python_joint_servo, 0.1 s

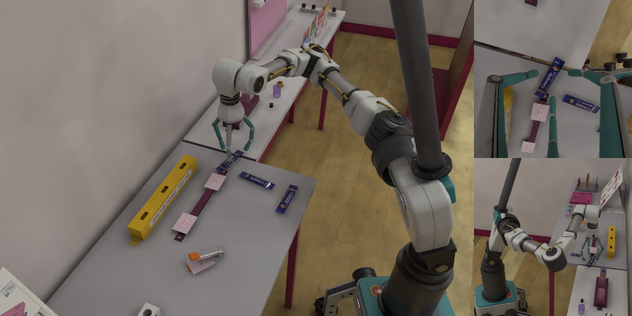R joints 124 68 -82 121 105 -105 -84, 570 -329 43, 0 -1 -100, -76 65 -1, 73, tips 0 -42 200, 37 22 200, -38 22 200. Torso joints 111. Base. Camera 550 690 947, 1 -74 -68, -100 3 -4
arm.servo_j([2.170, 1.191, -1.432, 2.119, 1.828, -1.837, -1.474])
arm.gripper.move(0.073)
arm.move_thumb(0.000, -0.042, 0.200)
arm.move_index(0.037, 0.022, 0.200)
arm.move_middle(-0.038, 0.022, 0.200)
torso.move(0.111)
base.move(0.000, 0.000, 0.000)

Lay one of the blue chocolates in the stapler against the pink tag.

arm.servo_j([2.136, 1.206, -1.441, 2.136, 1.800, -1.799, -1.489])
arm.gripper.move(0.064)
arm.move_thumb(0.000, -0.040, 0.200)
arm.move_index(0.035, 0.020, 0.200)
arm.move_middle(-0.035, 0.021, 0.200)
